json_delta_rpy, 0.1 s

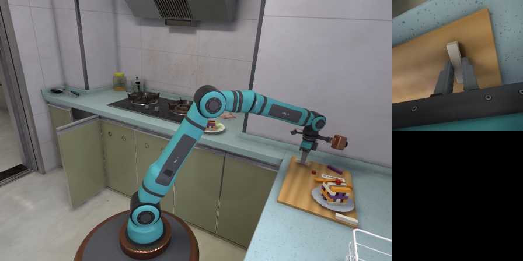R 555 -653 418, 0 0 -100, 98 -20 0, 16. Base. Camera -697 -561 1030, 85 36 -39, 41 -91 6

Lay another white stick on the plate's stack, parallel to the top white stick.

{"arm": {"position": {"x": 0.1, "y": 0.1, "z": 5.9}, "grip": 0.13}}
